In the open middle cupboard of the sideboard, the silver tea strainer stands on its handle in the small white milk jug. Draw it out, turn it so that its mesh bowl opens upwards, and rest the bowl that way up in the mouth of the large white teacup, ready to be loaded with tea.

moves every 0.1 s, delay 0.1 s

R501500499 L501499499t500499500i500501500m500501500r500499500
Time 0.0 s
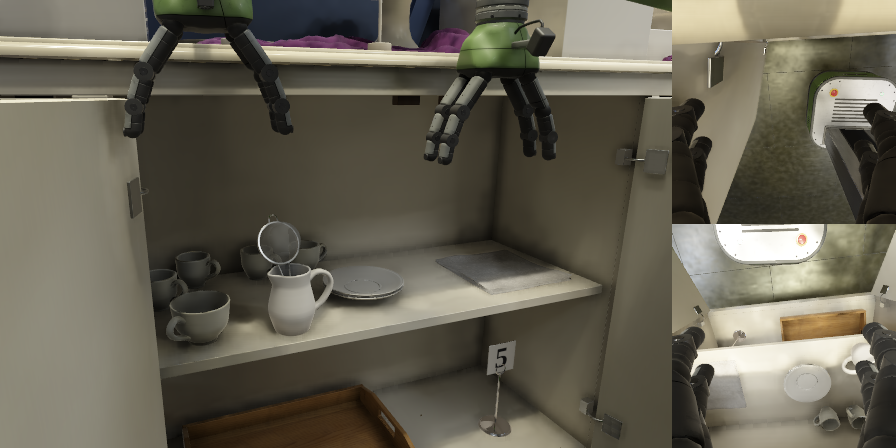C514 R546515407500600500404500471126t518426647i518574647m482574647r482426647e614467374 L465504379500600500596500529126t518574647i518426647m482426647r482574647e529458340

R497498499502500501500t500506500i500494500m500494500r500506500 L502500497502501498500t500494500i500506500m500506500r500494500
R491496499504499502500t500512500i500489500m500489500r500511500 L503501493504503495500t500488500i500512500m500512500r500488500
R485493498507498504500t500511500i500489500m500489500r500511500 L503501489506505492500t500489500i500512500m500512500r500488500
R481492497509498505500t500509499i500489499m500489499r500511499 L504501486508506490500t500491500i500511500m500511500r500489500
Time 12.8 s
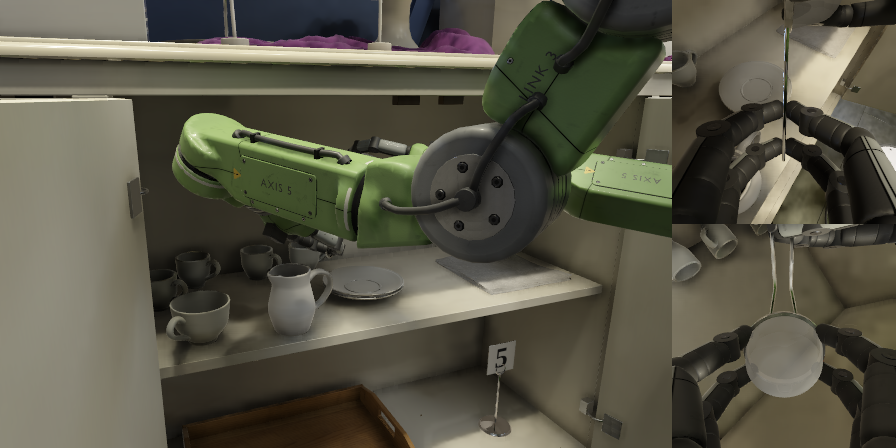C514 R508527440418507557450442436049t519468646i518533647m482533647r482467647e627522367 L496549426551556565580496441000t519507646i518494646m482495645r482505646e527514341

Rt500498500i500502500m500501500r500498500 Lt499486492i500523487m500519490r500480489
Rt500498500i500502500m500502500r500498500 Li500522487m500518490r500483491
Rt500495500i500505500m500505500r500494500
Rt500494500i500507500m500507500r500493500 Lt499485492i500524486m500520489r500481490
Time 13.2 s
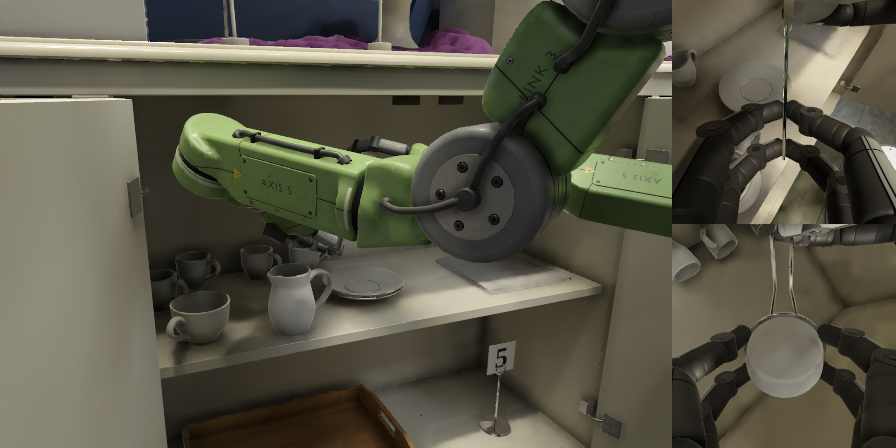C514 R508527440418507557450442436054t519465646i518536647m482536647r482465647e627522367 L496549426551556565580496441000t519507646i518494646m482495645r482504645e527514341

Ri500505500m500506500r500495500 Lt499486492i500522487m500519490r500483491
Lm500518490
R502499499t499497500i500502500r500498500 Lt499485492m500517491
R506498496t499492500i500507500m500506500r500492500 L497500502
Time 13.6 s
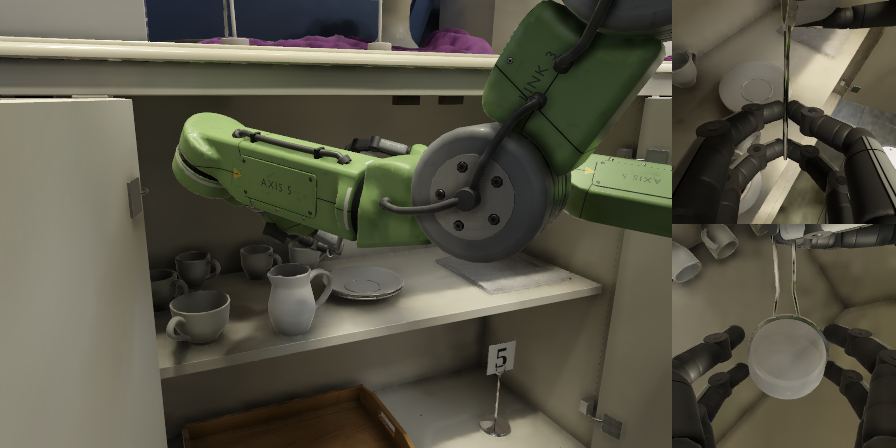C514 R508527440419508557450442436065t519460646i518541647m482542647r482460647e627522367 L496549426551556565580496441000t519508646i518494646m482496645r482504645e527514341

R511497492t500489500i500510500m500509500r500489500 L492500505
R513496490i500509500 L486500507500498502500
R513494490 L482501507500495505500
R510494492 L479501506499492509500
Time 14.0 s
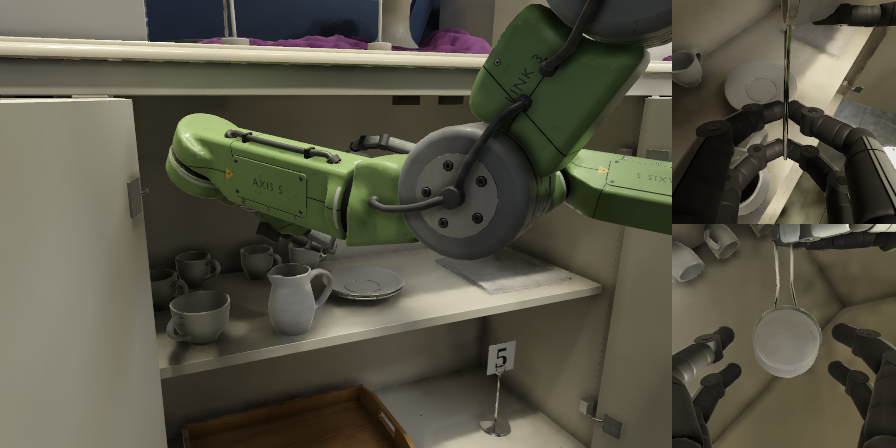C514 R512526437418508557450442436085t519450646i518550647m482550647r482450647e632521365 L492550429549557566581497442000t519508646i518494646m482496645r482504645e524515343

R506494494 L476501505499489511500
R503496497 L475501504498488513500t499483491i500523487m500518490r500483491
L474502503498487515500t499481489i500525484m500521488r500480488
L474501503498486515500t499479488i500528482m500524486r500477486
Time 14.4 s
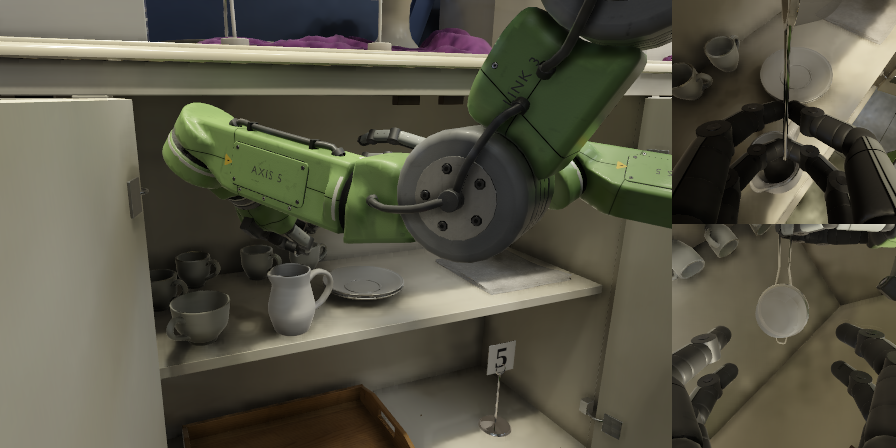C514 R514525435419508557450442436086t519449646i518551647m482551647r482449647e634521364 L481551431529565570589510455000t519507646i518494646m482496645r482504645e526515342

L474502503499486515500t499478487i500529481m500525485r500476485
L475502504499486515500
L474502504498486515500m500523486
L474502504498486515500
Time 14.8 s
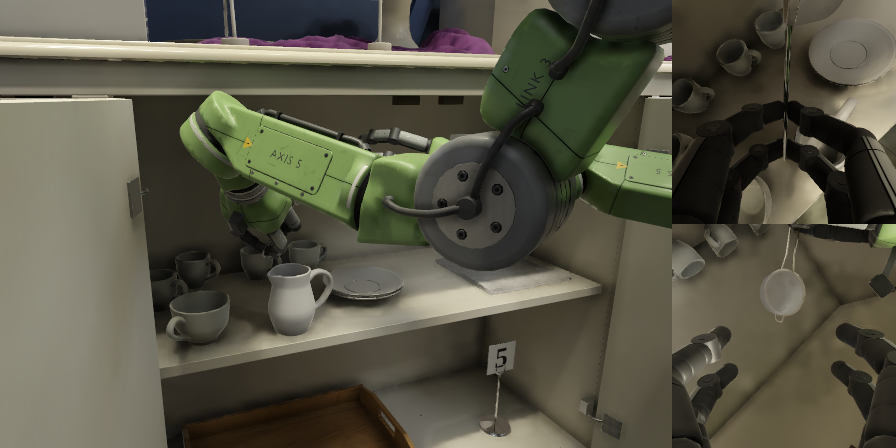C514 R514525435419508557450442436086t519449646i518551647m482551647r482449647e633521364 L469552433501570572592528472000t519507645i518494646m482497645r482503645e528516340

L474503504498486515500
L474502504498486516500
L474502504499486516500
L474503504499486515500
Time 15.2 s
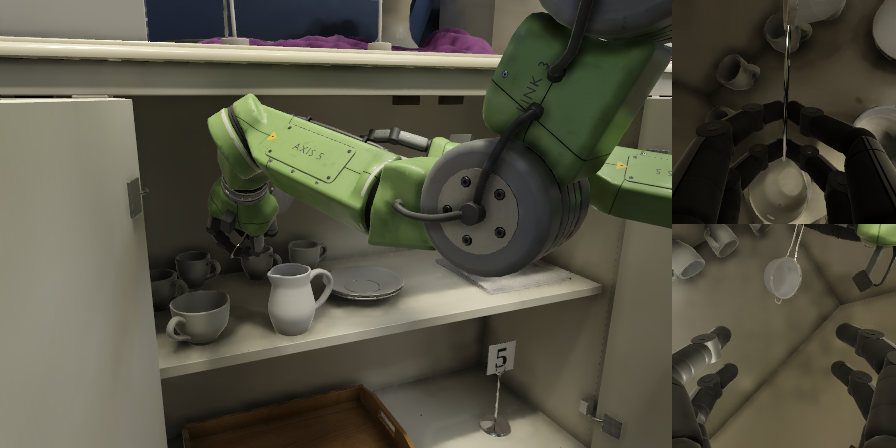C514 R514525435419508557450442436086t519449646i518551647m482551647r482449647e633521364 L457553435473569567588547488000t519507645i518494646m482497645r482503645e529517339

L474503504498485515500i501530480r501477486
L474503504498485515500
L475503503498486515500
L480503499498487515500
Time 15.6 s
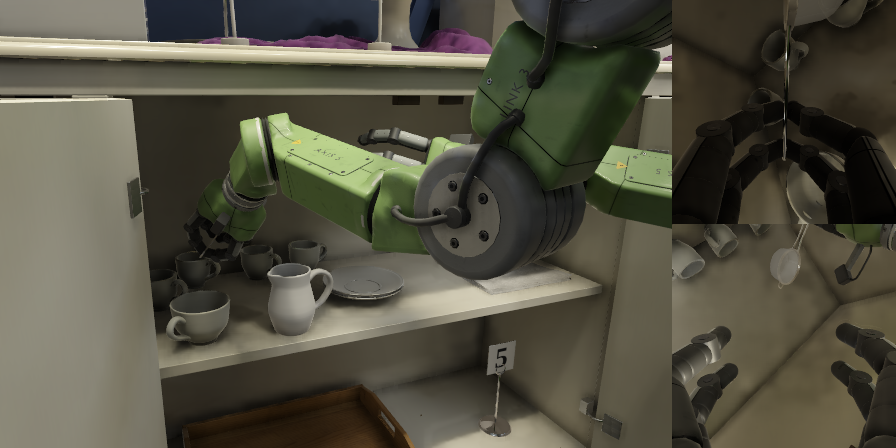C514 R514525435419508557450442436086t519449646i518551647m482551647r482449647e633521364 L445555436446562557577564503000t519507645i518494646m482498645r482503645e527518342

L486503493497487515500
L495504485496487516500
L502504477495488516500
L508504471494489516500
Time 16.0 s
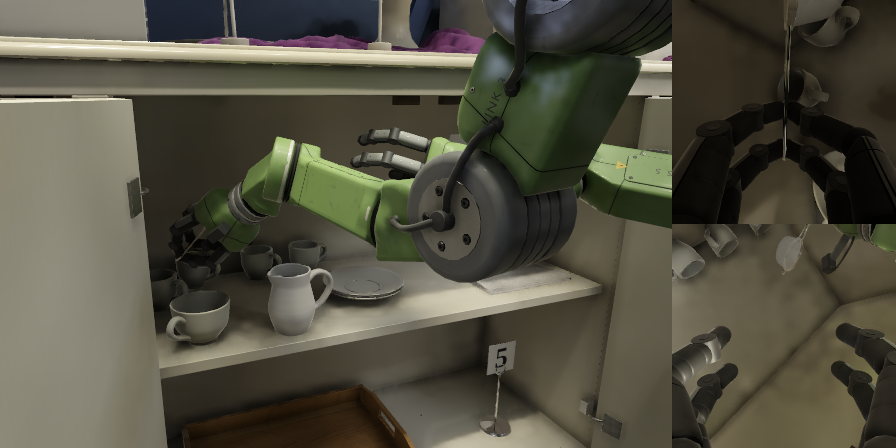C514 R514525435419508557450442436086t519449646i518551647m482551647r482449647e633521364 L439556432425551542560579512000t519507645i518494646m482498645r482503645e529520340

L510503468493489515500t499478487i501530480m501522487r501477486
L511503467493488516500
L511503468494488516500
L511504467494489516500
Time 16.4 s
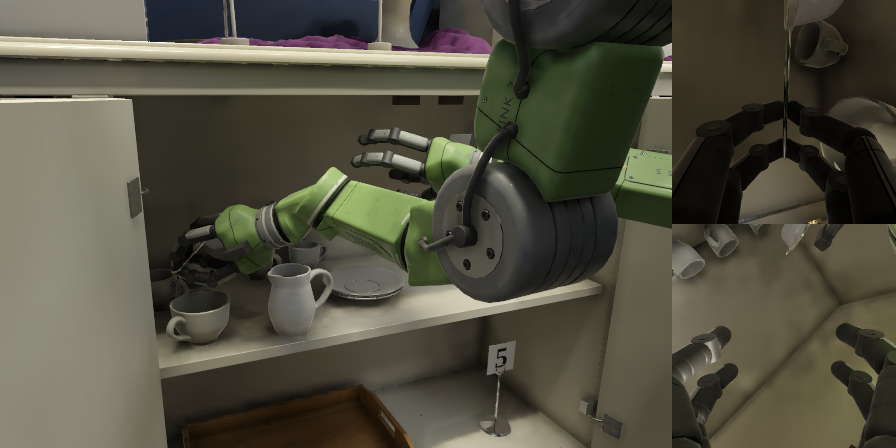C514 R514525435418507557450442436086t519449646i518551647m482551647r482449647e633521364 L443557419410536525539591511000t519507645i518494646m482498644r482503645e531521334

L511504467493489515500
L511504467493488515500m500525483r500473482
L511503468493488515500
L509503471494489514500
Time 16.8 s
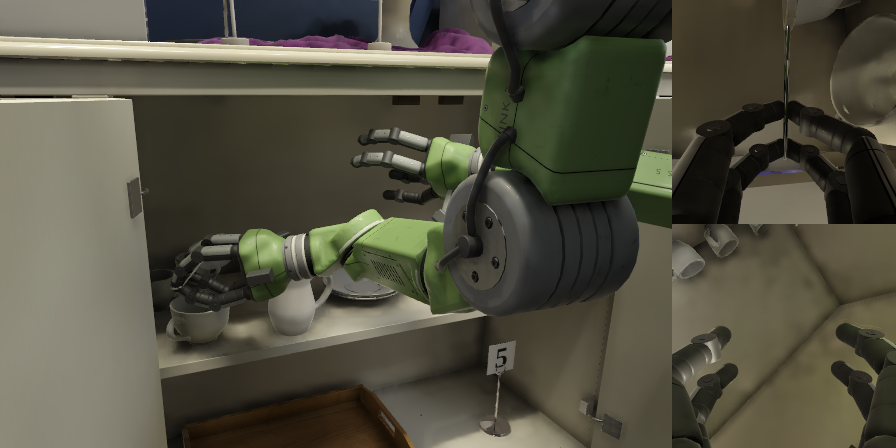C514 R514525435418508557450442436086t519449646i518551647m482551647r482449647e633521364 L447558405402517508517598507000t519507646i518495646m482498644r482504645e531522331

L508503475495491512500
L506502482496494509500i501529481
L504501488497496506500
L502500494
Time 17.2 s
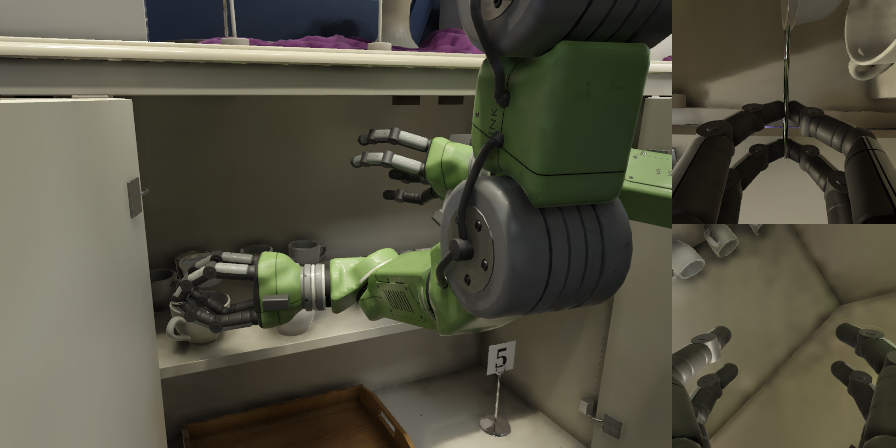C514 R514525435419508557450442436086t519449646i518551647m482551647r482449647e633521364 L450559395400501497501600501000t519507646i518495646m482498644r482504645e531523332

hold
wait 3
L500500499
hold
L500500499
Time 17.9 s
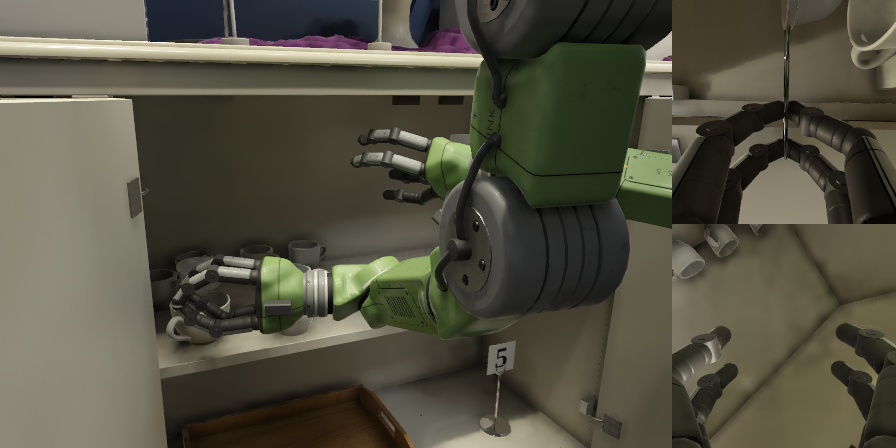C514 R514525435418508557450442436086t519449646i518551647m482551647r482449647e633521364 L450559394400500495500600500000t519507646i518494646m482498644r482504645e531523332

L500500499
hold
Li501529482m500526483
L500503500
L500509499500499499500
L499515499500499498500
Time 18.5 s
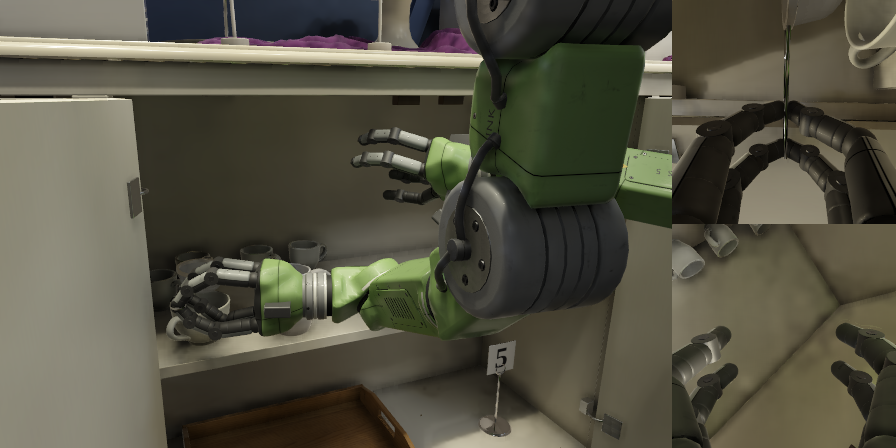C514 R514525435418508557450442436086t519449646i518551647m482551647r482449647e633521364 L450561394400501495501600500000t519507646i518494646m482498644r482504645e530523333

L499518499500499497500
L499518499499499497500
L499517499
L500513499500499499500t499479488i501528482m500526482r500472481
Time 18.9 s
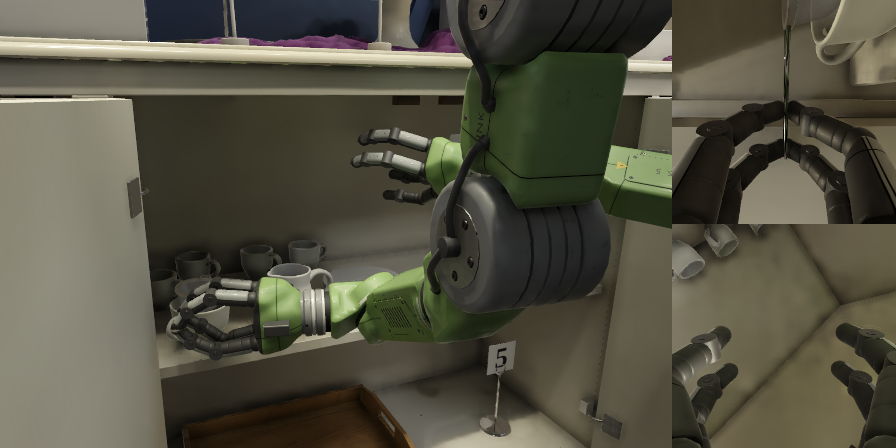C514 R514525435419508557450442436086t519449646i518551647m482551647r482449647e633521364 L449569394400504493504600499000t519507646i518494646m482498644r482504645e529523337

L500509499
L501506500500500499500
L501504500
hold
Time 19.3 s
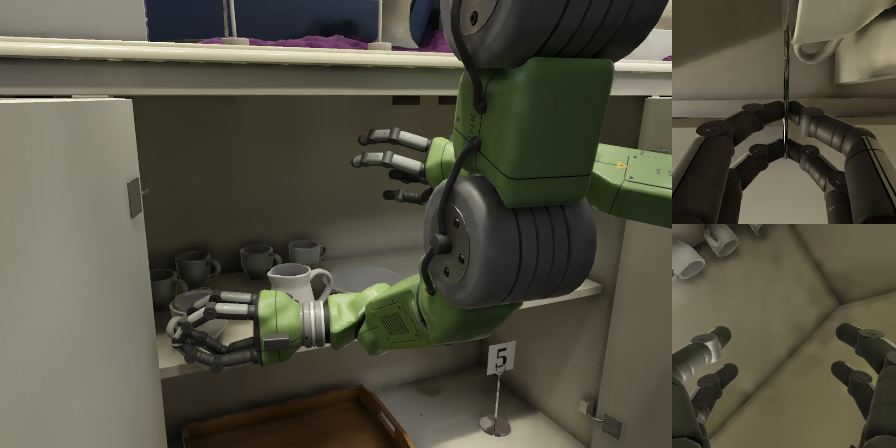C514 R514525435418508557450442436086t519449646i518551647m482551647r482449647e633521364 L449572394400505493505600499000t519507646i518494646m482498644r482504645e529524339

L500500500
hold
Li501528483
hold
Lt499489495i501515493m500514492r500485492
Lt500501500i500501500m500501500r500499500
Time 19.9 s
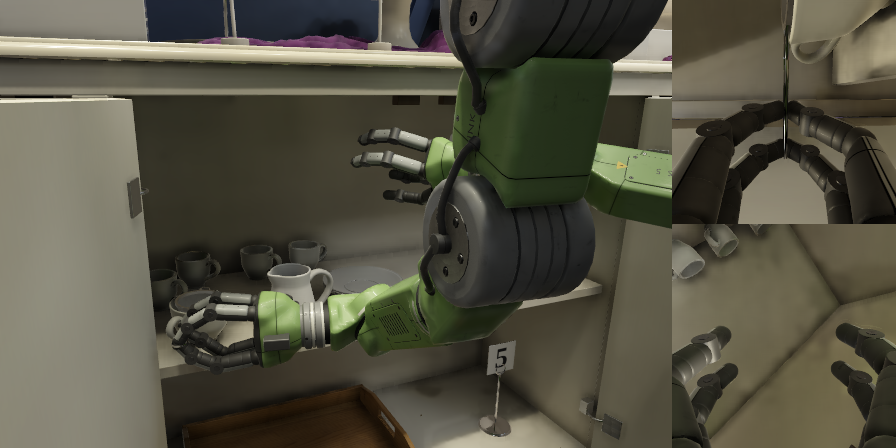C514 R514525435418508557450442436086t519449646i518551647m482551647r482449647e633521364 L449572394400505493505600499000t519507646i518494646m482498644r482504645e529524339

Li500499500m500499500r500501500
Lt500501500i500499500m500499500r500501500
Lt500502499i500499499m500499499r500501499
Li500498499m500498499r500502499
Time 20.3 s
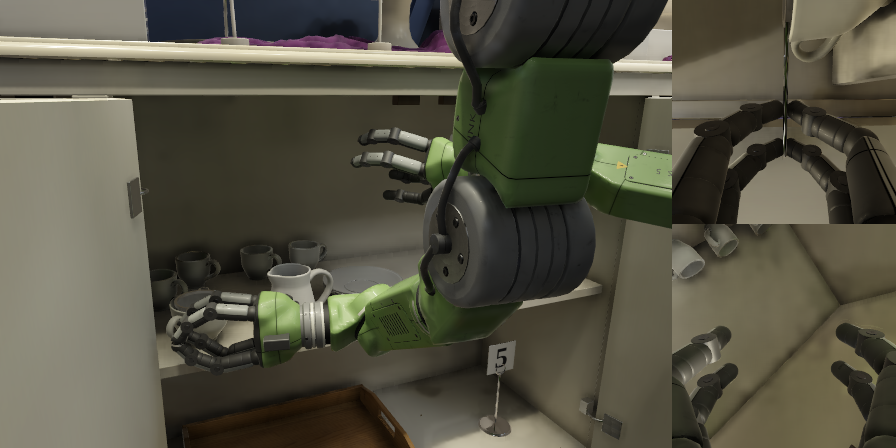C514 R514525435418508557450442436086t519449646i518551647m482551647r482449647e633521364 L449572394400505493505600499001t519509646i518492647m482495645r482506646e529524339

Lt500505500i500494499m500493500r500507500
Li500494500m500490501r500509501
Lt500503501m500492502
Li500498501r500503501
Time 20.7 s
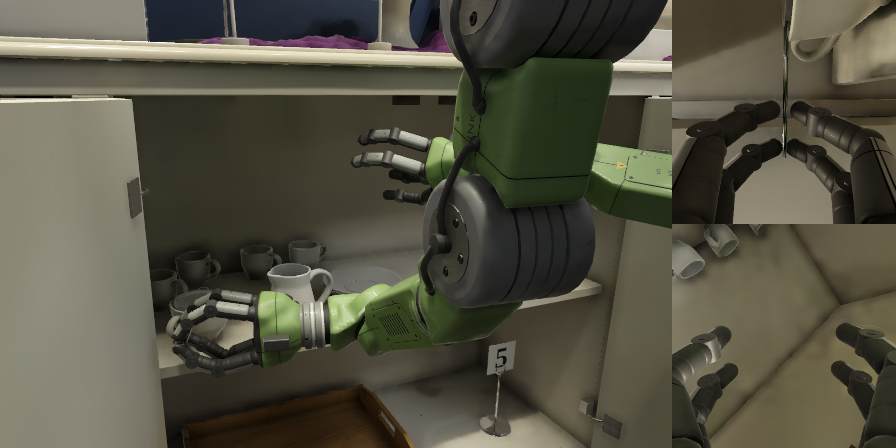C514 R514525435418508557450442436086t519449646i518551647m482551647r482449647e633521364 L449572394400505493505600499011t519514646i518487646m482488645r482513646e529524339

L503499497t500503501i500497501m500496501r500503501
L507499494
L514499489
L522498484r500501500
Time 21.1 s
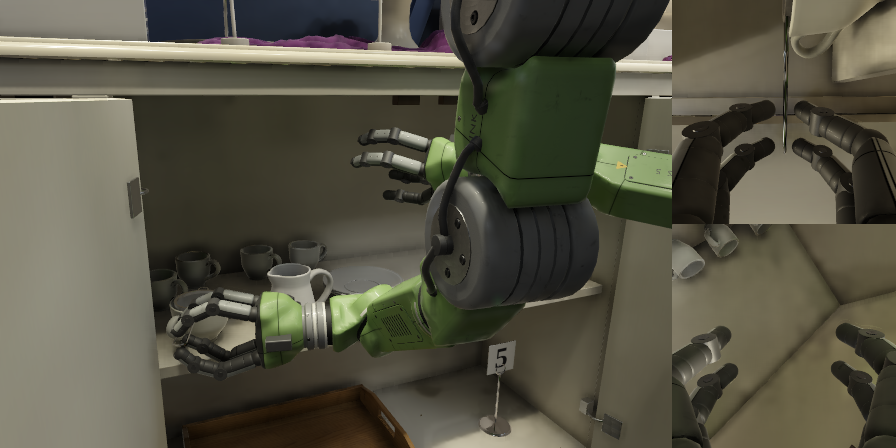C514 R514525435418508557450442436086t519449646i518551647m482551647r482449647e633521364 L451572393400505493505600499016t519516647i518484647m482483646r482516647e529523336

L526498481
L527498480
L523499482t500505500i500494500m500495500r500505500
L517499487t500511500i500489500m500490500r500511500
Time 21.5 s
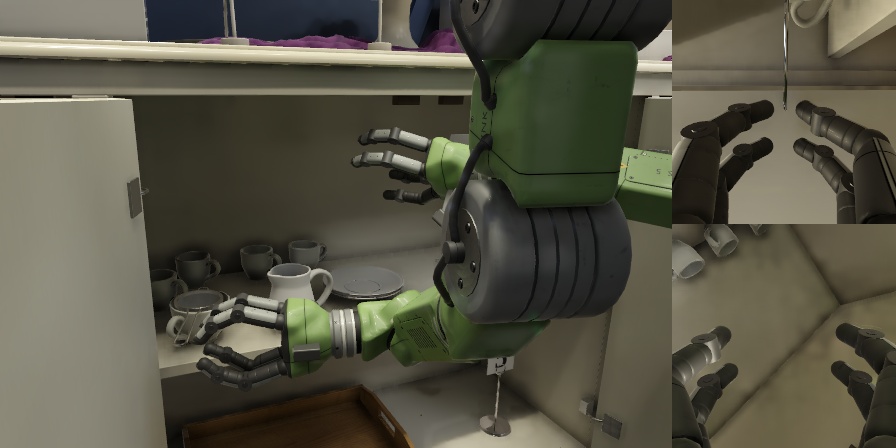C514 R514524435418507557450442436086t519449646i518551647m482551647r482449647e633521364 L461572385400505493505600499017t519517647i518483647m482483647r482517647e529522327

L510499492t500515500i500484500m500485500r500516500
Lt500517500i500483500m500483500r500517500
hold
L500500500
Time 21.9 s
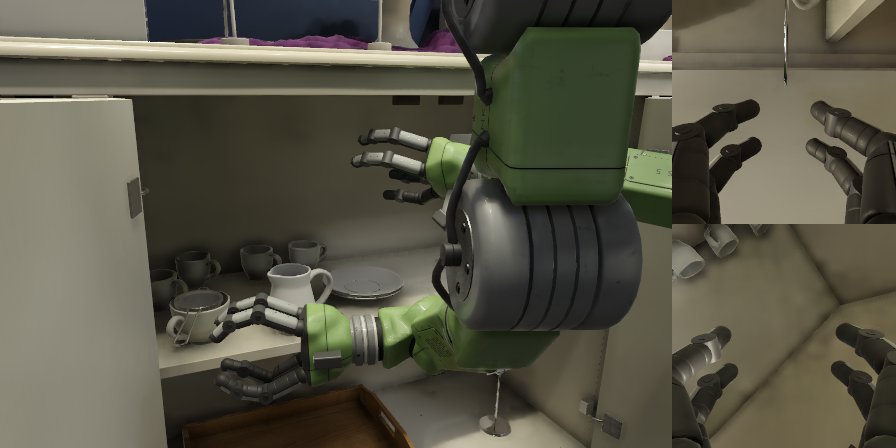C514 R514525435418507557450442436086t519449646i518551647m482551647r482449647e633521364 L465571382400505493505600499052t519534647i518467647m482467647r482533647e529522325

hold
hold
hold
hold
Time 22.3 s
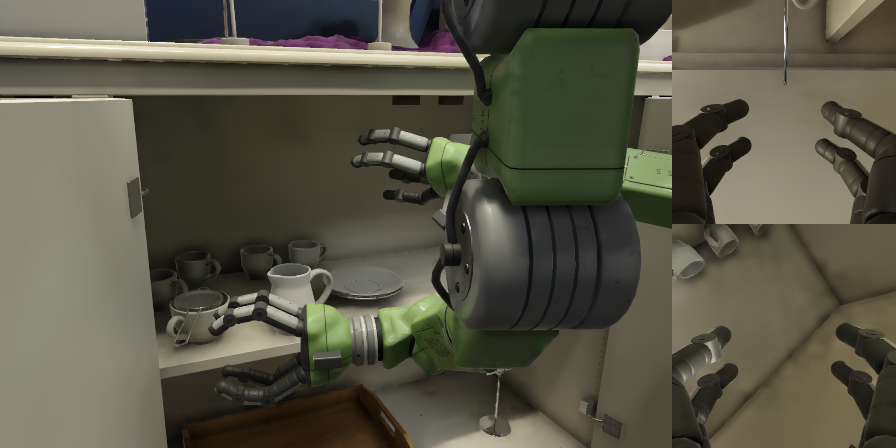C514 R514525435418507557450442436086t519449646i518551647m482551647r482449647e633521364 L465572382400505493505600499060t519538647i518463647m482463646r482537647e529522325

hold
hold
hold
hold
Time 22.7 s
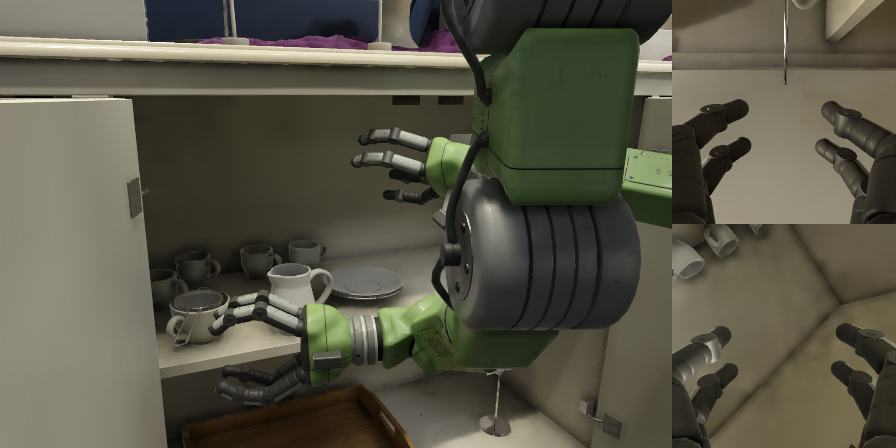C514 R514525435418507557450442436086t519449646i518551647m482551647r482449647e633521364 L465572382400505493505600499060t519538647i518463647m482462646r482537647e529522325

hold
hold
hold
hold
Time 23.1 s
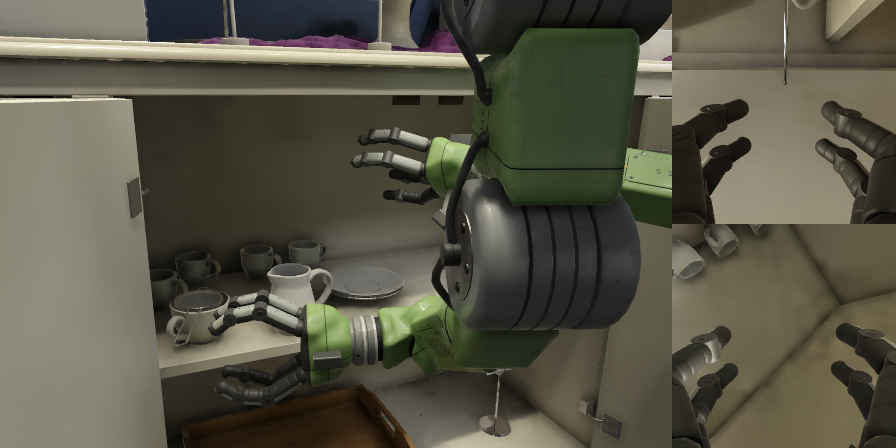C514 R514525435418507557450442436086t519449646i518551647m482551647r482449647e633521364 L465572382400505493505600499060t519538647i518463647m482462646r482537647e529522325

done
